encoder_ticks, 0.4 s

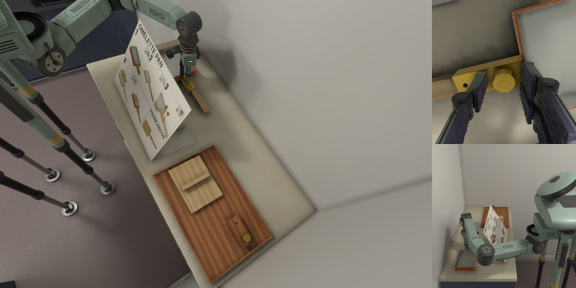R joints -29 96 80 103 82 98 125, 683 -193 56, 0 -1 -100, 34 94 0, 38. Torso joints 602. Base. Camera 255 -758 824, 39 25 -89, 78 -60 17
1718,3143,2961,3216,2979,3160,3474,38,602,0,0,2048

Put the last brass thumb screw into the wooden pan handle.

1729,3206,2936,3181,2917,3176,3484,38,603,0,0,2048
